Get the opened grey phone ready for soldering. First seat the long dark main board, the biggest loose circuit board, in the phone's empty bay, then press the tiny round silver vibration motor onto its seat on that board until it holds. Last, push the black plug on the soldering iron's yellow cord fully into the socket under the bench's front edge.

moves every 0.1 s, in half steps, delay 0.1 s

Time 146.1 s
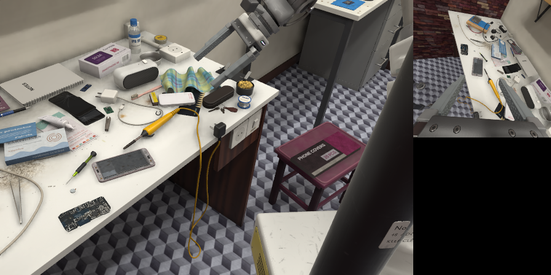C539 R506600434428567482456476587080e564499384

hold
R495504495500500498500
R488510489
R472522476501498494500
R458532465500498490500
R443544450501496486500
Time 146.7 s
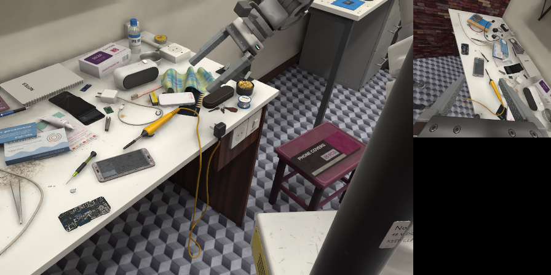C539 R501605429431570482454477586080e561499383

R434552442501496484500
R427556436502496482500
R427556436502496482500
R429556437502496482500
R427558436502496480500
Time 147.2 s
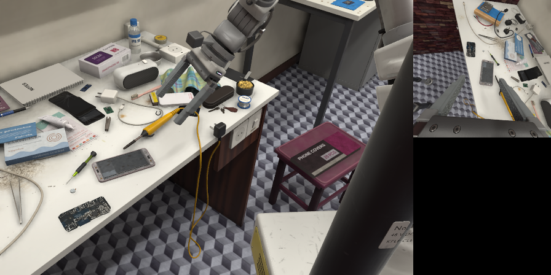C539 R484619414443579480448484584080e547501381

R427558436502496482500
R427556438502496482500
R429556437502496482500
R427556436502496482500
R429556437502496482500
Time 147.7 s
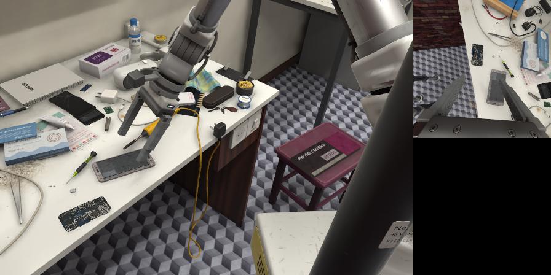C539 R465633397457588479443492582080e528507377

R429556439502496482500
R430552441501496484500
R441546449501496486500
R455536460500496488500
R469524471502498492500
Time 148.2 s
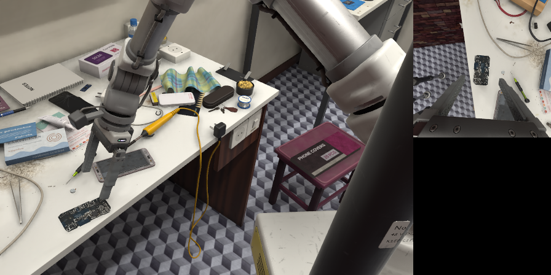C539 R449646383471593478439499579080e508517367

R483512484
R493504494
R498500500500500500500
hold
hold
R498512500500500500497
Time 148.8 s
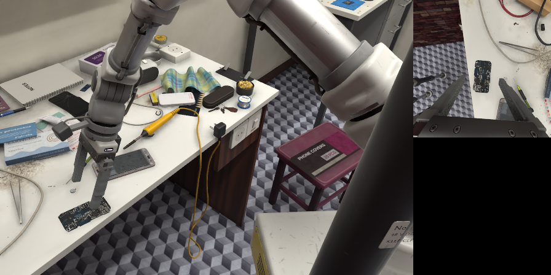C539 R447647381472594479439500579080e506519365

R495526497500500500491
R491542494
R491552494500500500497
R493554494
R493546494
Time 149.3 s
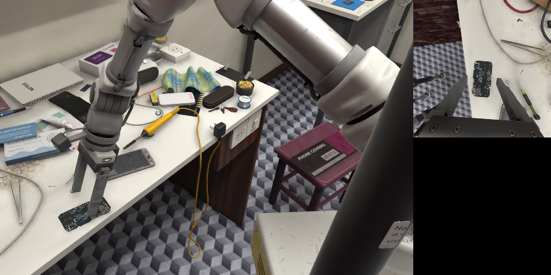C539 R445656380473594479439500579068e502527367

R495530497
R498518500
hold
hold
R500504498
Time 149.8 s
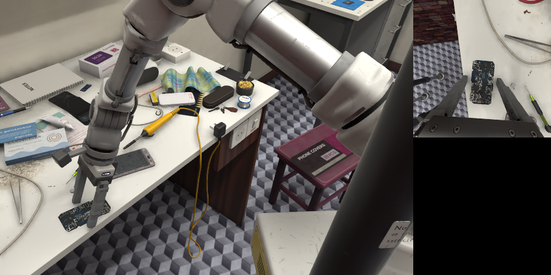C539 R445662380472594479439500579068e501530368

hold
R500506500
hold
hold
R500506500500500500483
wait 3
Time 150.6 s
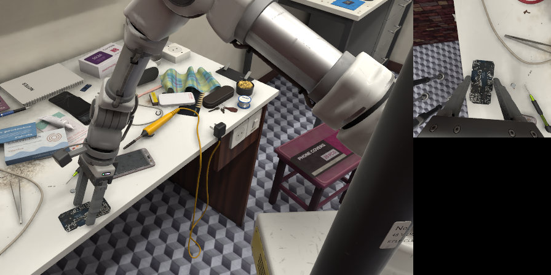C539 R445662380472594479439500579054e501530369

hold
R500506498500500500496
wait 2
R500496500
R502484502
R505468517500502500500
R513460537500504500500
R523464568500508500500
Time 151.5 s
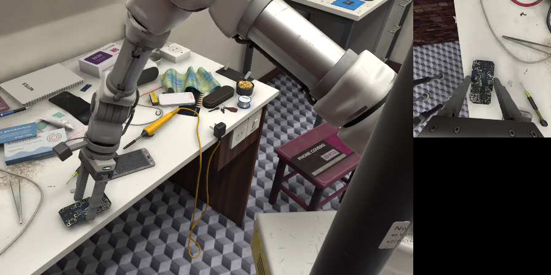C539 R446657383472594479440500580054e503526369

R531474590500510500500
R536486605500510500500
R535496607500510500500
R535504607500510500500
R531510596500510500500
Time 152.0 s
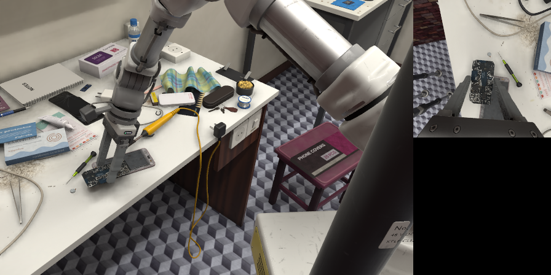C539 R454653408470594481447500585054e509529379

R524510574502508500500
R517508548502506500500e503518515
R507502524
hold
hold
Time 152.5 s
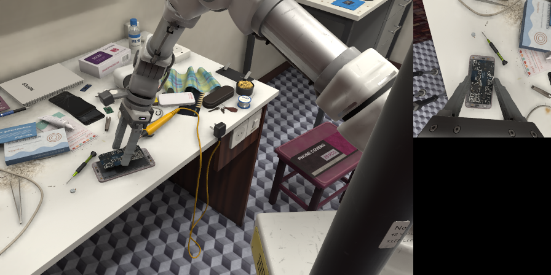C539 R458655420469594483451500587054e511533383

hold
R500500500
hold
R500504500
R500512498
R500518498
R500522500
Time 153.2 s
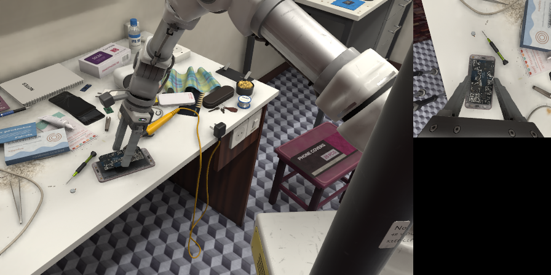C539 R458657420469594483451500587054e511534383

R500522500
R500516500
R500508500
hold
hold
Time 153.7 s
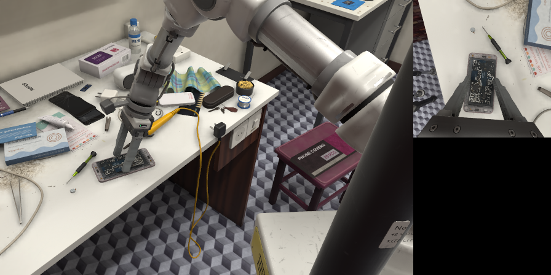C539 R458660420469594483451500587054e510537384

hold
R500500500500500500510
hold
hold
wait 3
R498488500500502500500
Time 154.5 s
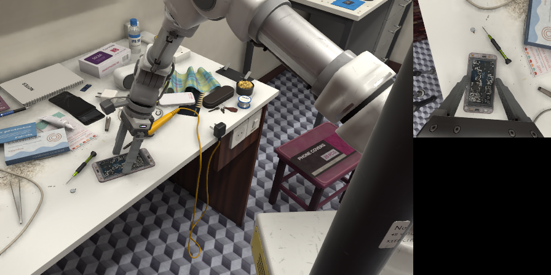C539 R458660420469594483451500587064e510537384

R496478497500504500494
R488468487500514500500
R478468477498526500489
R464472466500540500500
R457482459500550500493
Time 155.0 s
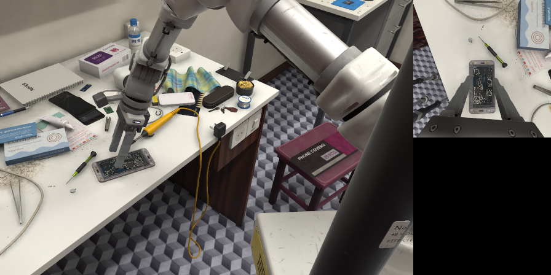C539 R454654416467594489467500594048e509529378

R451490451500556502500
R451492449500558502500
R453498452500558502500
R451502451500558502500
R456506454500556500500
